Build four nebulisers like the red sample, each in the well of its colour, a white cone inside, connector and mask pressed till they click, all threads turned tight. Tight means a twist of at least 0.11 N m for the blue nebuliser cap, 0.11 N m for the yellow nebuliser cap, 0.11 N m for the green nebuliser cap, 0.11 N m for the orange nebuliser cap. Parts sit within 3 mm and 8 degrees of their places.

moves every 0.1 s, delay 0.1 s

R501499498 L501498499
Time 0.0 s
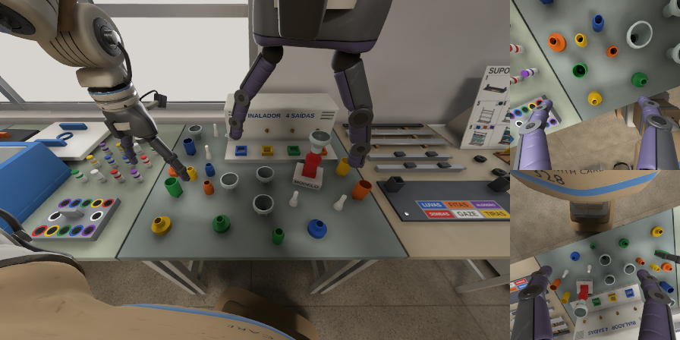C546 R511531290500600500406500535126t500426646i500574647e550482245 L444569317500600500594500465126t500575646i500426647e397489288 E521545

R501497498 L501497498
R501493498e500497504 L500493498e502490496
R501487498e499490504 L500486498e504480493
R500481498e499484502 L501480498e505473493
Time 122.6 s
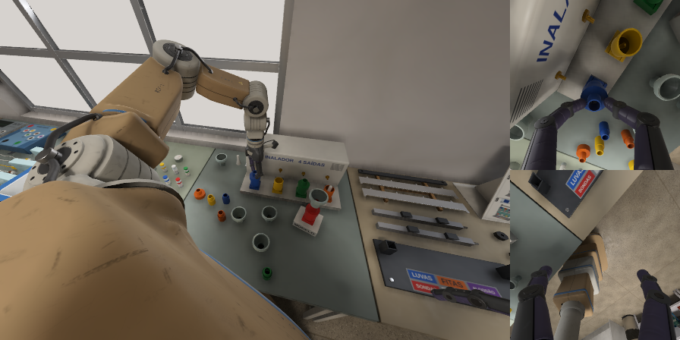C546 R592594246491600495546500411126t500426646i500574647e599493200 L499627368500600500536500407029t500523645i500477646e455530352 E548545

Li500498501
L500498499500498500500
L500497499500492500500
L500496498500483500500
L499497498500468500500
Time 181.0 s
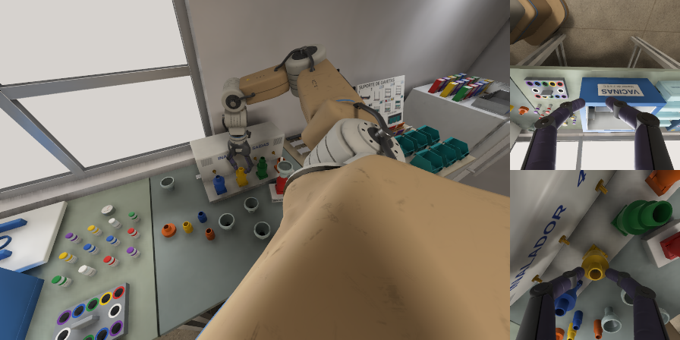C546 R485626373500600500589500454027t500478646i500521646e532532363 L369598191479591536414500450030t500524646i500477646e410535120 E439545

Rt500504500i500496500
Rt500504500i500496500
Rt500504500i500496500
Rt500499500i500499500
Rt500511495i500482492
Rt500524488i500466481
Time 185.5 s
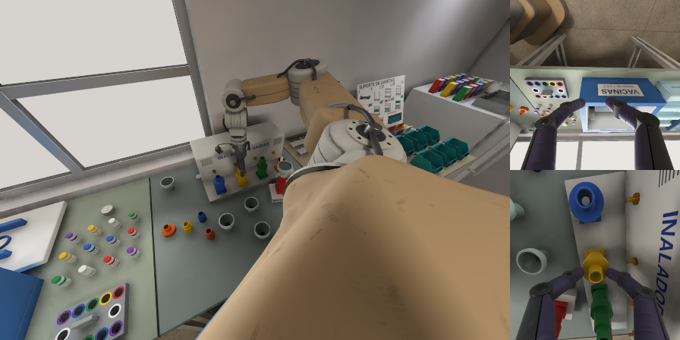C546 R485627373500600500466500594032t500476646i500524647e534539363 L369598191479591536414500450030t500524646i500477646e410535120 E439545

R501499500500456500500
R500499499500451500500
R501499499500450500500
R501498499500449500500
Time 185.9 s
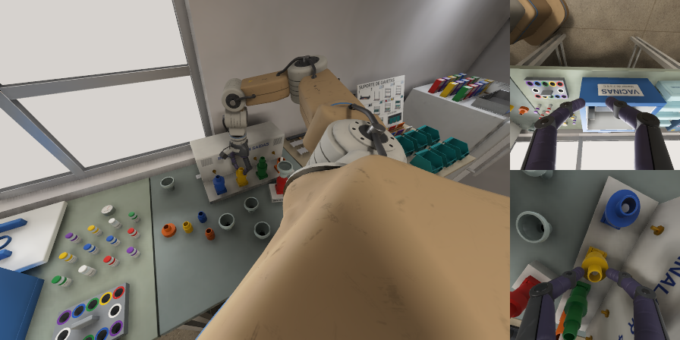C546 R485627373500600500416500554032t500476646i500524647e533537363 L369598191479591536414500450030t500524646i500477646e410535120 E439545

R501498499500449500500
R501499499500449500500e497495500
R501499500500449500500
R501498500500449500500
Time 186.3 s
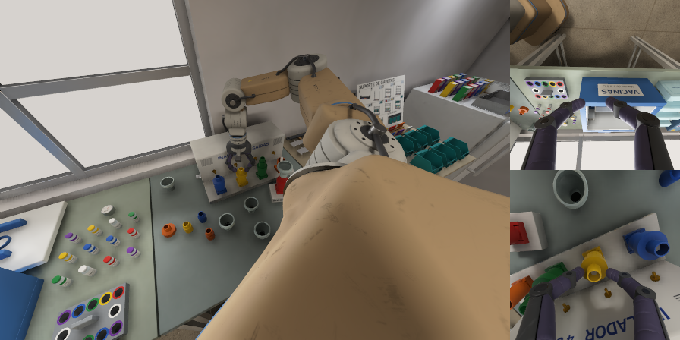C546 R485626373500600500402500480032t500476646i500524647e533535363 L369598191479591536414500450030t500524646i500477646e410534120 E439545

R501498499500450500500
R501499499500448500500
R501499499500448500500e496494500
R501499499500449500500
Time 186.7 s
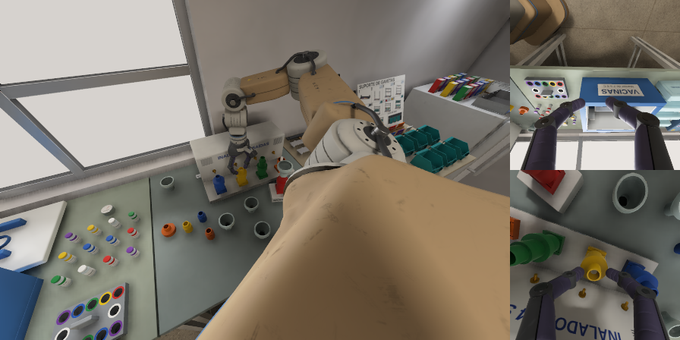C546 R485626373500600500443500418032t500476646i500524647e532534363 L369598191479591536414500450030t500524646i500477646e410534120 E439545

R500498499500449501500
R501499499500450501500
R501499499500450500500
R501499500501449500500
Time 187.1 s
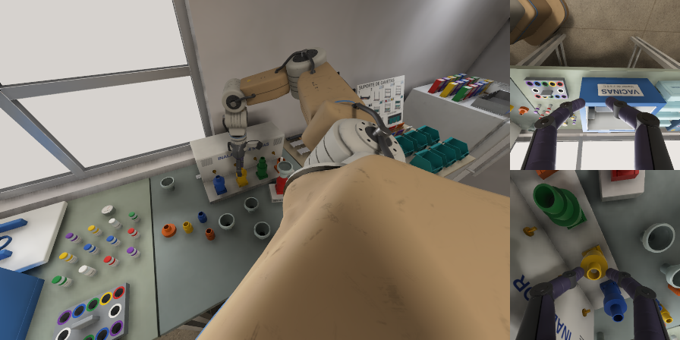C546 R485627373500600500515500401032t500476646i500524647e532534363 L369598191479591536414500450030t500524646i500477646e410535120 E439545

R501498500500449500500
R501498499500449500500
R501499499500453500500
R501499499500470500500
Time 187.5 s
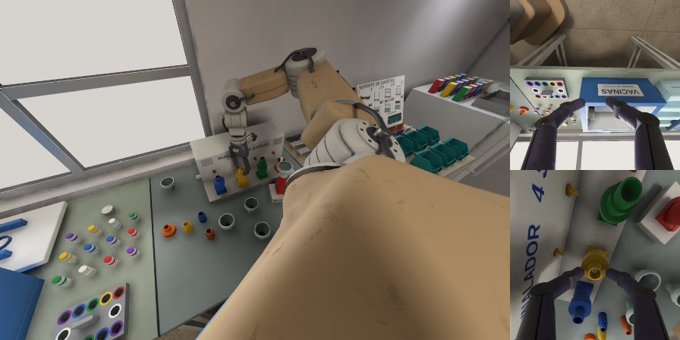C546 R485627373500600500579500439032t500476646i500524647e532533363 L369598191479591536414500450030t500524646i500477646e410535120 E439545

R501498499500489501500
hold
Rt500504500i500495500
R500499500
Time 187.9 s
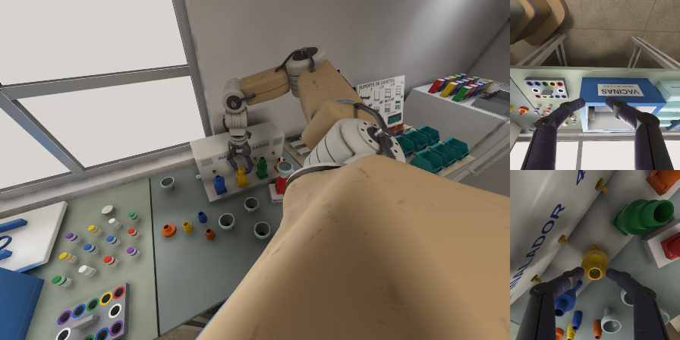C546 R485627373500600500589500454032t500476646i500524647e532533363 L369598191479591536414500450030t500524646i500477646e410535120 E439545

Rt500504500i500495500
Rt500504500i500495500
Rt500504500i500495500
Rt500504500i500495500
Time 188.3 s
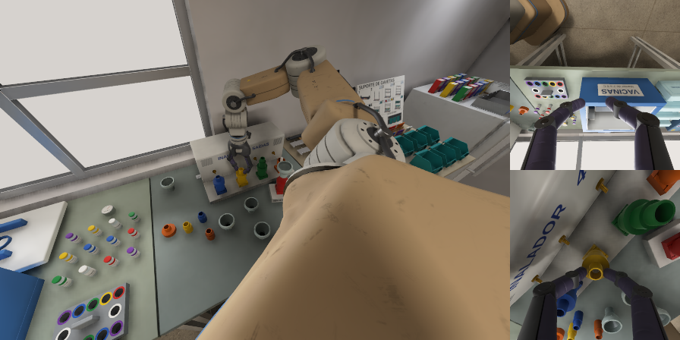C546 R485627373500600500589500454021t500481646i500518647e532533363 L369598191479591536414500450030t500524646i500477646e410535120 E439545

Rt500501500i500498499
Rt500512495i500481491
Rt500524488i500464480
Rt500532481i500456469
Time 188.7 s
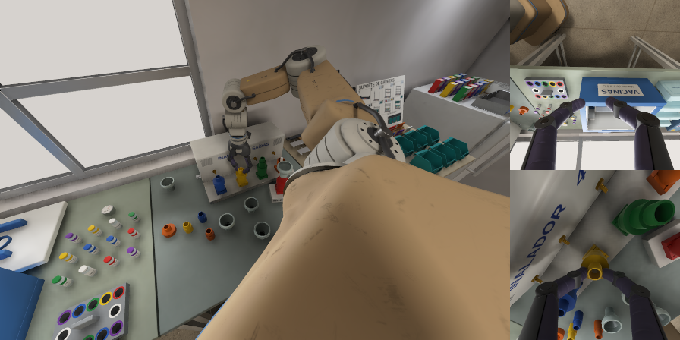C546 R485627373500600500589500454016t500483645i500516646e532533363 L369598191479591536414500450030t500524646i500477646e410535120 E439545

R501499499500501500500t500531482i500457471
R501500499500508500500
R501502499500517500500i500457471
R501501499500532500500
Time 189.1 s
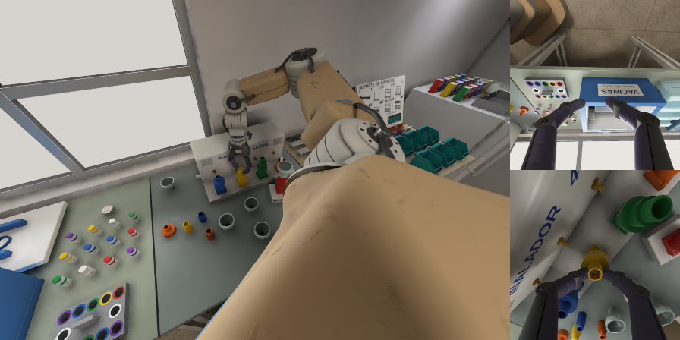C546 R485627373500600500582500443015t500484645i500515645e532534363 L369598191479591536414500450030t500524646i500477646e410535120 E439545

R501500500500546500500
R501500500500553500500
R502500499500554499500e497502500
R502500499500554499500
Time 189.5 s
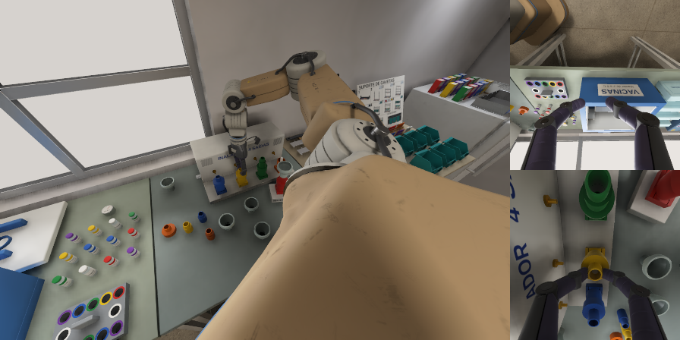C546 R485627373500600500523500403015t500484645i500515645e532535363 L368598191479591536414500450030t500524646i500477646e410535120 E439545

R501500499500553500500
R502500499500554500500
R502500499500554500500
R501500499500553500500e498502500
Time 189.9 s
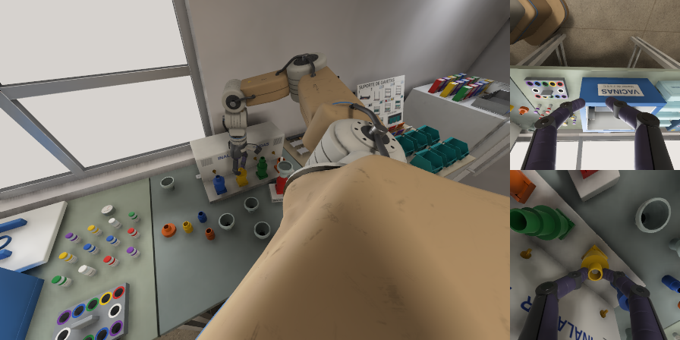C546 R485627373500600500446500416015t500484645i500515646e533537363 L369598191479591536414500450030t500524646i500477646e410535120 E439545

R501500499500553500500
R501500499500552500500
R501500499500553500500
R501500499499554500500e498502500
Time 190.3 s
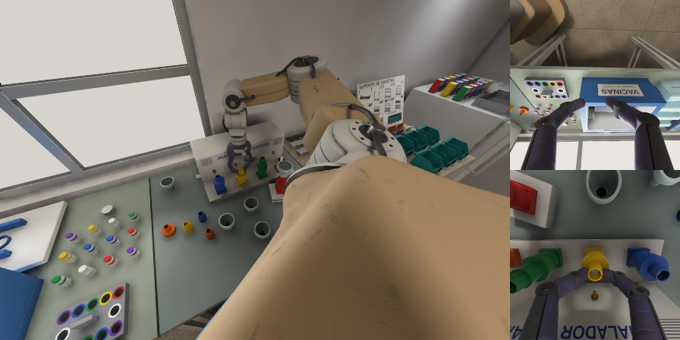C546 R485627373500600501402500481015t500484645i500515646e533538364 L368598191479591536414500450030t500524646i500477646e410535120 E439545

R501500499499552500500
R501500499500554500500
R501500499500551500500
R501500499500538500500e498498500
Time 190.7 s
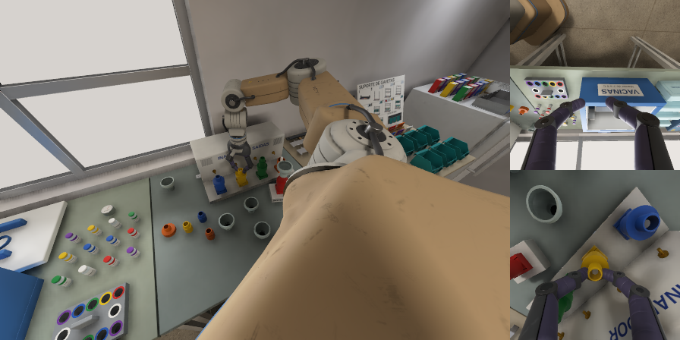C546 R485627373500600500416500555015t500484645i500515646e533539364 L368598191479591536414500450030t500524646i500477646e410535120 E439545

R501500499500525500500
R501499499500513500500
hold
hold
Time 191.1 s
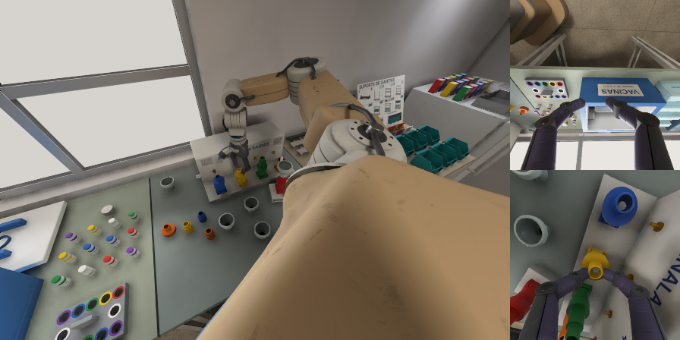C546 R485627373500600500432500573013t500485644i500515645e533538363 L369598191479591536414500450030t500524646i500477646e410534120 E439545

R501500499500507500500
R501500499500516500500e497497500
R501500499500522500500
R501500499500523500500
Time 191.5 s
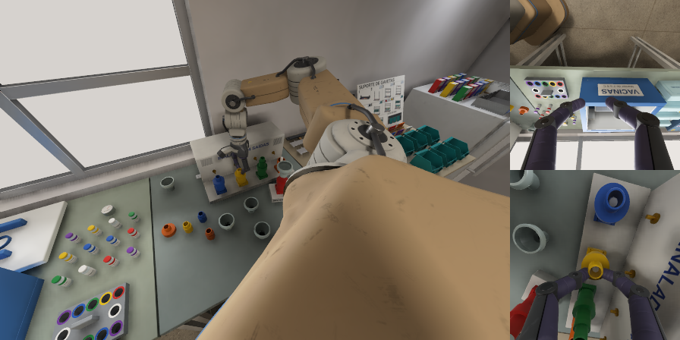C546 R485628373500600500448500585000t500494640i500504641e533538363 L368598191479591536414500450030t500524646i500477646e410535120 E439545

R500499498500515500500t500520488i500468477
Rt500520489
Rt500494506i500505506
hold
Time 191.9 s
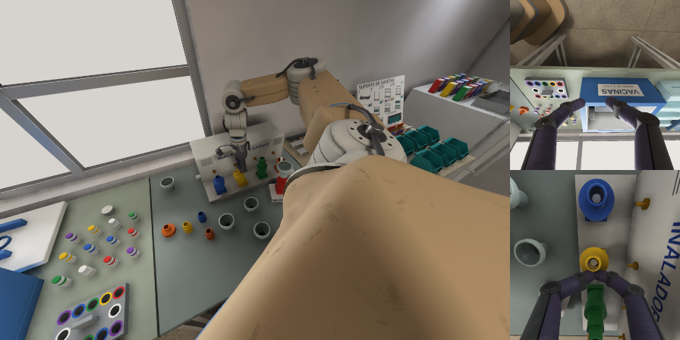C546 R485627373500600500460500592000t500494642i500505642e533538364 L368598191479591536414500450030t500524646i500477646e410535120 E439545

R500500499500499500500t500491504i500503504
R500500500500492500500i500500502
R500500500500483501500t500504498i500493497
R501500499500469501500t500518492i500477486
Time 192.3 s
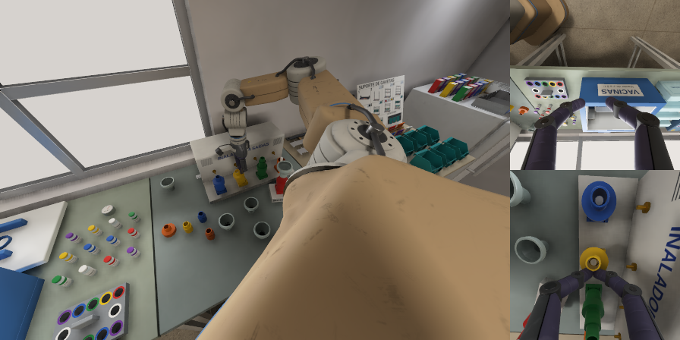C546 R485627373500600500449500586000t500488645i500504645e533538364 L368598191479591536414500450030t500524646i500477646e410535120 E439545

R501500499500457500500t500530483i500464472
R501499498500451500500t500527483i500463470
R501500498500453500500t500526483i500462469
R501500498500470500500t500498503i500500502e496496499
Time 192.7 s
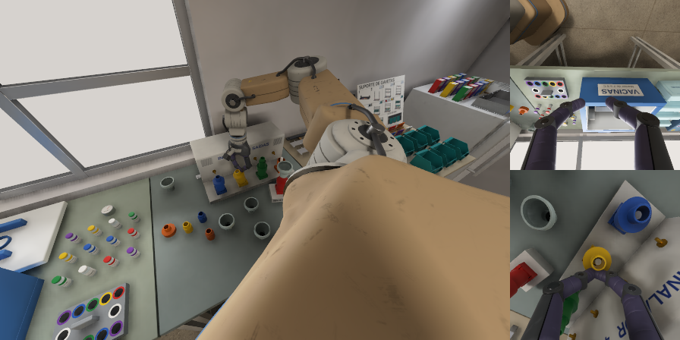C546 R485627373500600500407500538000t500494643i500504644e533538363 L368598191479591536414500450030t500524646i500477646e410535120 E439545

R500500498500490500500
R500501498500505500500t500499503
R500504498499515500500t500502501
R500504498499523500500t500508496i500485492
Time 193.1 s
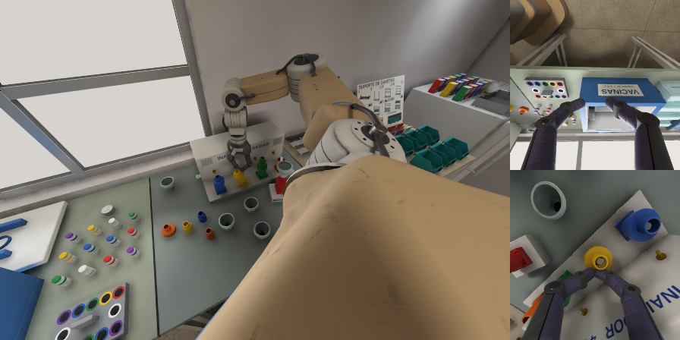C546 R485626374500600500408500540000t500493646i500506647e532536364 L368598191479591536414500450030t500524646i500477646e410535120 E439545

R500504498500528500500t500520488i500468479
R501504498500526500500t500530479i500456463
R501503498500520501500i500457465
R501503498500511501500t500528481
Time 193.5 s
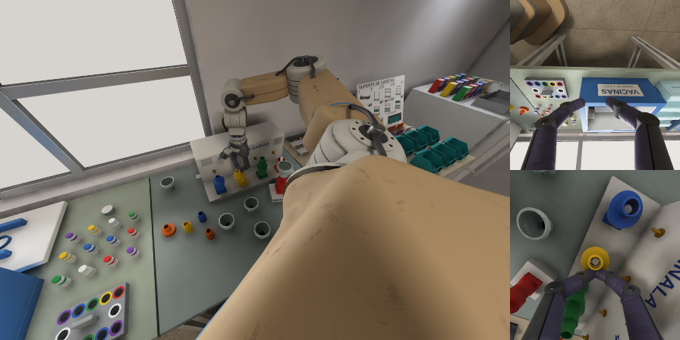C546 R485626373500600501429500570000t500495644i500504645e533537364 L368598191479591536414500450030t500524646i500477646e410535120 E439545

Ri500458466
hold
hold
R501499500500500500500
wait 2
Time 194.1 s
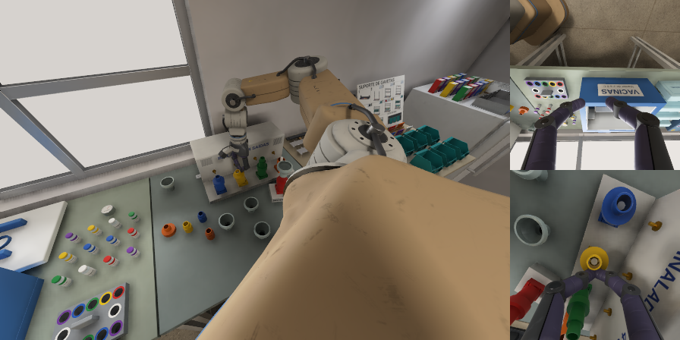C546 R485626374500600501431499573000t500495644i500504645e533538363 L368598191479591536414500450030t500524646i500477646e410535120 E439545

hold
R501499499
hold
Rt500527481
Ri500459466
Rt500526481i500460466
Rt500521484i500465471
Rt500505493i500485488
Rt500485500i500513500
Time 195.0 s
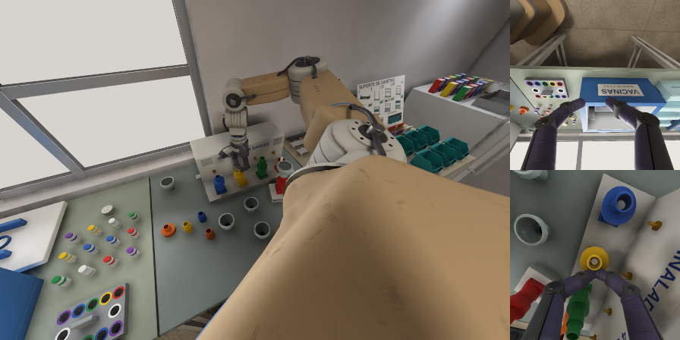C546 R485626374500600501431499573000t500494643i500504645e534538363 L368598191479591536414500450030t500524646i500477646e410535120 E439545

Rt500478502i500525503
R501498499
Rt500489502i500515503
Rt500498501
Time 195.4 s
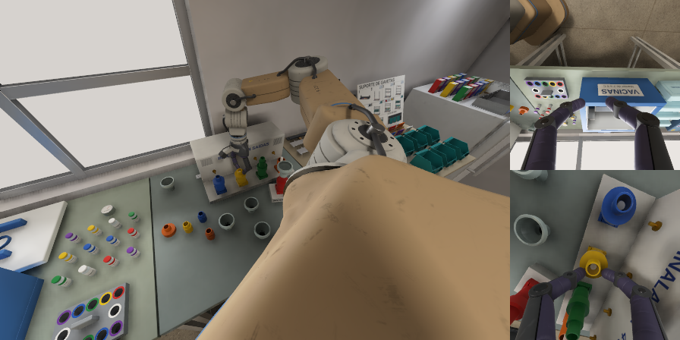C546 R485626373500600501431499573035t500473645i500524647e534538363 L369598191479591536414500450030t500524646i500477646e410535120 E439545

Rt500501501i500501500
Rt500502501i500499500
hold
Rt500501500
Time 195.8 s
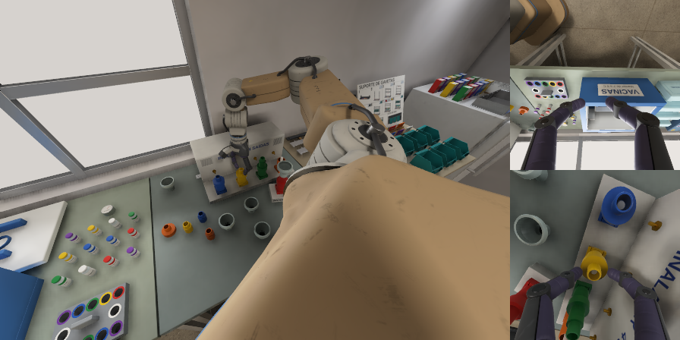C546 R485626373500600501431499573036t500473646i500526647e534538363 L369598191479591536414500450030t500524646i500477646e410535120 E439545

Rt500501500i500498500
R500498499t500501500
R500496498t500501500
R500492498499500500500t500498500i500502499
R501487498t500498500e498492499
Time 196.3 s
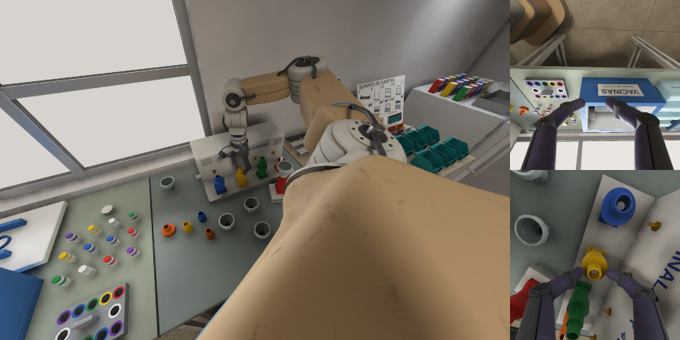C546 R485626373500600501431499573033t500475646i500524647e534537363 L369598191479591536414500450030t500524646i500477646e410535120 E439545

R502486499499500499500e498489500
R502490499i500501500e497493500
R501495499e497495500
hold
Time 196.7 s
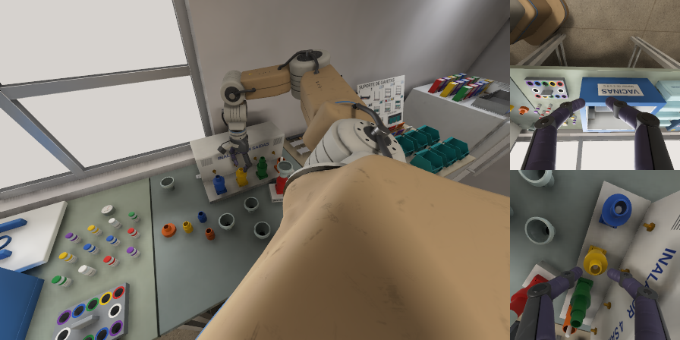C546 R485622373500600499431501573037t500473646i500526646e533534363 L368598191479591536414500450030t500524646i500477646e410535120 E439545

hold
hold
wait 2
R501499500
hold
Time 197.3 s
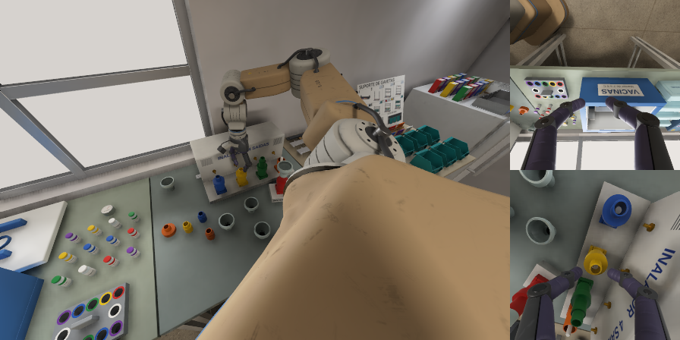C546 R485621373500600499431501573037t500473646i500527646e533534363 L369598191479591536414500450030t500524646i500477646e410535120 E439545

hold
hold
R502502500
R503505501501500501500
R502508501
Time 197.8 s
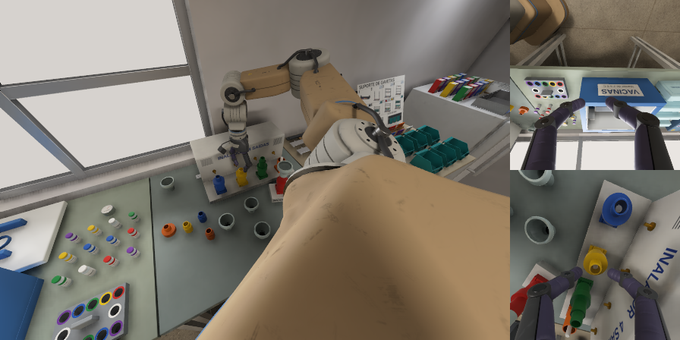C546 R485623373500600500431500573037t500473646i500527646e534534363 L369598191479591536414500450030t500524646i500477646e410535120 E439545

R501509500t500504500i500496500
R501508500t500506499i500492498
R501506499t500504500i500496500
R501502499t500507498i500489497
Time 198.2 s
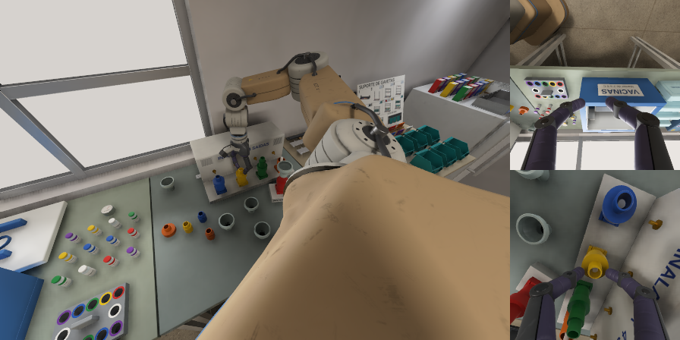C546 R485627374500600500431500573027t500478645i500521645e533536363 L369598191479591536414500450030t500524646i500477646e410535120 E439545

Rt500499501i500501501
Rt500499501
Rt500502501i500499502
Rt500505500
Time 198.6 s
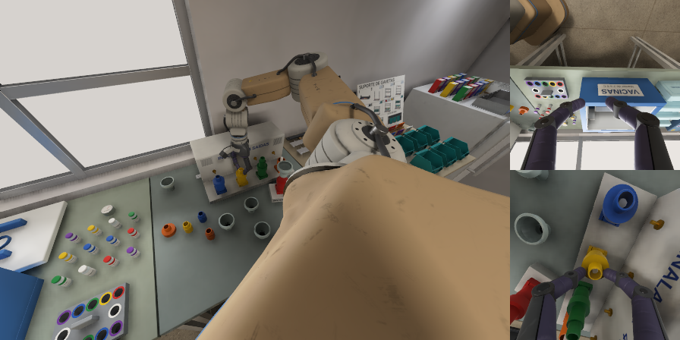C546 R485627374500600500431500573026t500479646i500521646e533536363 L369598191479591536414500450030t500524646i500477646e410535120 E439545

Rt500505500i500495500
Rt500505500i500494500
Rt500504498i500493497
Rt500511495i500482492
Rt500518491i500472485
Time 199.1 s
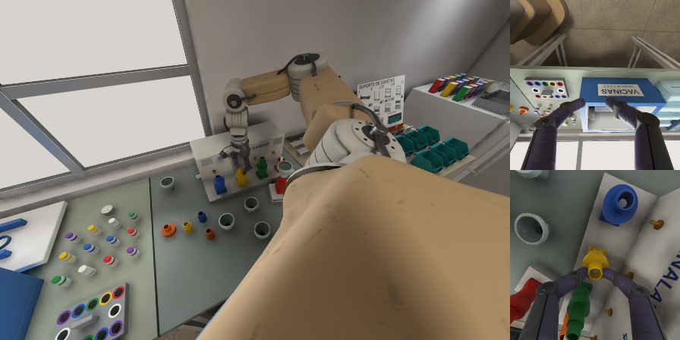C546 R485627374500600500431500573018t500483646i500517647e533536363 L369598191479591536414500450030t500524646i500477646e410535120 E439545

Rt500521490i500470484
hold
Rt500521490i500470485
Ri500470484
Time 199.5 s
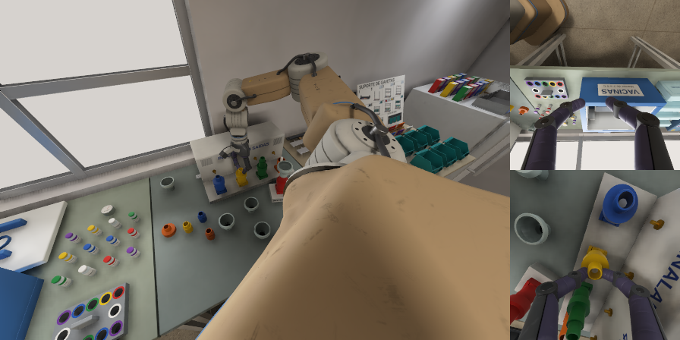C546 R485627374500600500431500573015t500484645i500515646e533536363 L369598191479591536414500450030t500524646i500477646e410535120 E439545

Rt500521490i500469484
hold
R501499499500504500500t500529484i500460474
R501499499500511500500t500530483i500458472
R501499499500520500500
R501498499500527500500i500457472
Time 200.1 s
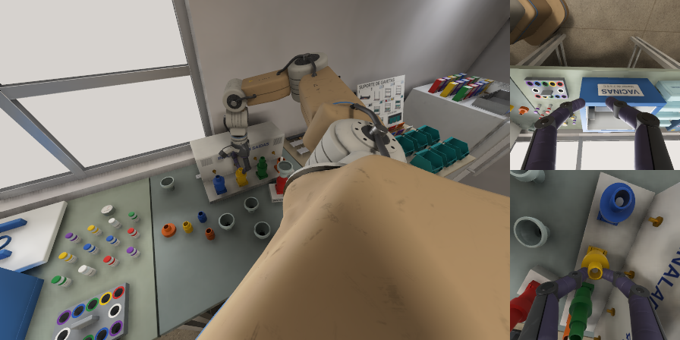C546 R485627374500600500440500580014t500485645i500515645e534536363 L369598191479591536414500450030t500524646i500477646e410535120 E439545

R501498499500524500500
R500498499500513500500
Rt500522487i500468477
R499499499
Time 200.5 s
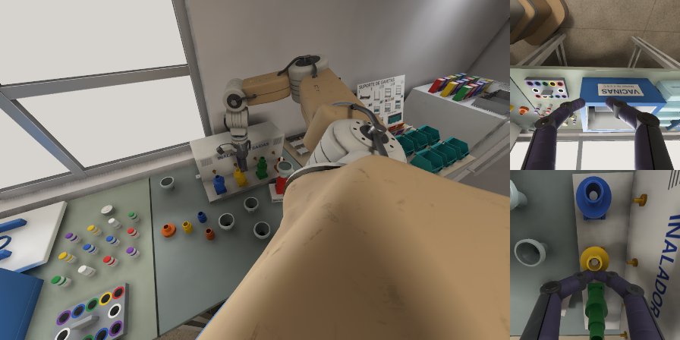C546 R486627373500600500463500593000t500494641i500504641e533537363 L368598191479591536414500450030t500524646i500477646e410535120 E439545

Rt500495505i500505505
R499499499500495500500i500504505
R500499499500488500500t500497504i500503504
R500499499500475500500t500502502i500504502
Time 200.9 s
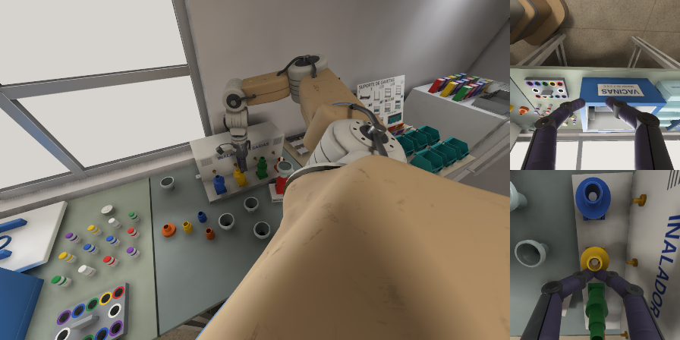C546 R485627374500600500459500591000t500491645i500507645e533537363 L368598191479591536414500450030t500524646i500477646e410535120 E439545

R501499499500460500500t500507497i500489495e497495500
R500500499500451501500t500520489i500470482
R499500499500448501500t500529480i500456466
R500500498500459500500
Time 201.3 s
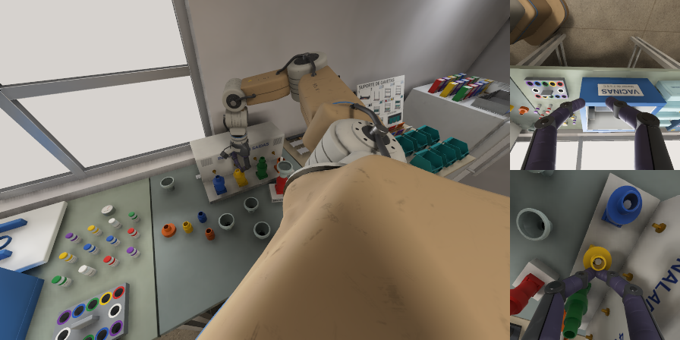C546 R485627374500600500416500554000t500495644i500505645e533536363 L368598191479591536414500450030t500524646i500477646e410535120 E439545

R501500498500479500500
R501500498500498500500
R501501498500509500500
R500502498500519500500
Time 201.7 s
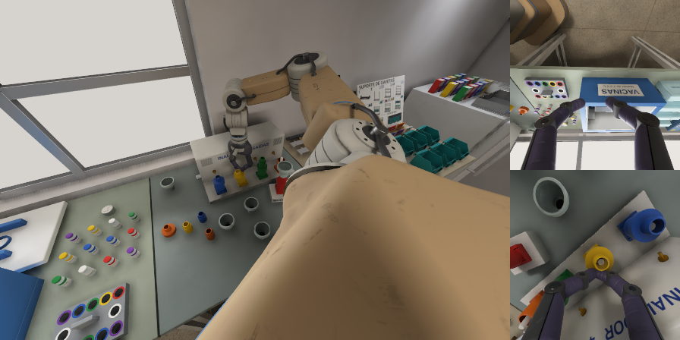C546 R485627374500600500406500533000t500496644i500505645e533536363 L368598191479591536414500450030t500524646i500477646e410535120 E439545

R500502498500527500500
R501502498500528500500e496500499
R501502499500523500500
R502502499499515500500
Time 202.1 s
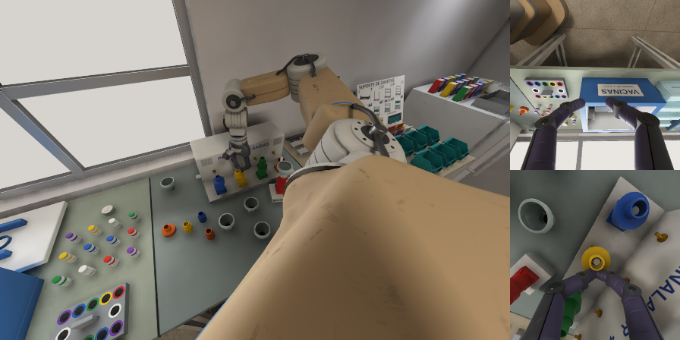C546 R485627374500600501424500565000t500496644i500505645e533536363 L368598191479591536414500450030t500524646i500477646e410535120 E439545

R502501499499507500500
hold
hold
R501499499500500500500
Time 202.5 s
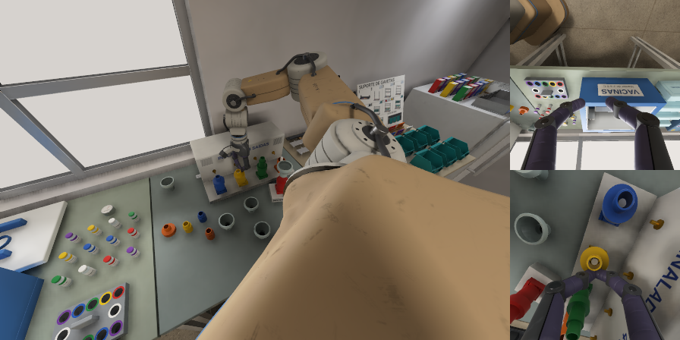C546 R485627374500600500431500573000t500496644i500505645e533536363 L368598191479591536414500450030t500524646i500477646e410534120 E439545

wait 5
Rt500525482i500460468
R501499499i500461468
Rt500524482
Rt500519485i500467474
Rt500501495i500489491
Rt500483501i500515501
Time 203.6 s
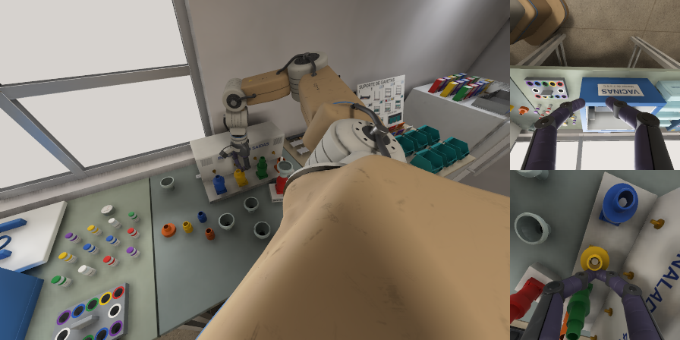C546 R485627374500600500431500573000t500493642i500504644e533536363 L368598191479591536414500450030t500524646i500477646e410534120 E439545

Rt500478503i500524504
hold
Rt500491502
Ri500504500
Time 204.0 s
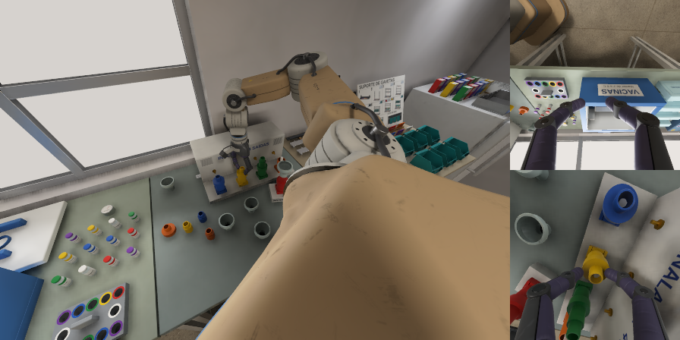C546 R485627374500600500431500573037t500473645i500526647e533536363 L369598191479591536414500450030t500524646i500477646e410535120 E439545

Rt500501501
Ri500499500
Rt500502500i500499500
hold
